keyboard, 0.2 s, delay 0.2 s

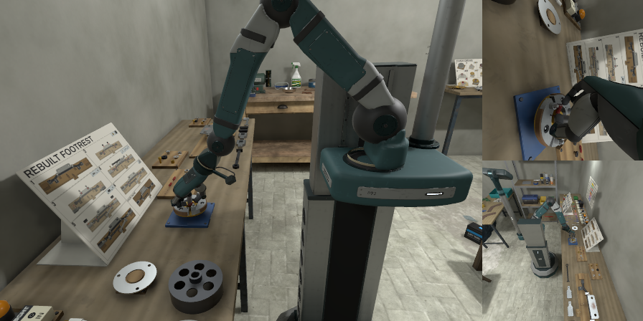R -174 449 740, -7 90 43, -91 13 -40, 14, tips 17 26 107, 17 66 108, 6 45 62. Base. Camera 508, -2 39 92, 100 4 0

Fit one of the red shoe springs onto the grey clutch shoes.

> d1 k1 e1 x14
